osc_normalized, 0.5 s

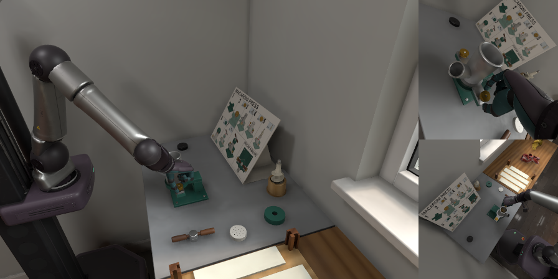R 474 -155 102, 0 -1 -100, 81 58 0, 18, tips 7 24 125, 22 68 126, 6 44 72, -10 41 64, -22 40 58. Base. Camera 403 -882 700, 22 84 -50, 96 -28 -5

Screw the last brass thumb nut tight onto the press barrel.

[0.000, 0.000, 0.000, 0.000, 0.000, 0.000, 1.00, 0.054, 0.114, -0.009, -0.031, -0.120, -0.029, 0.000, 0.000, 0.000, 0.000, 0.000, 0.000, 0.000, 0.000, 0.000, 0.000, 0.000, 0.000]
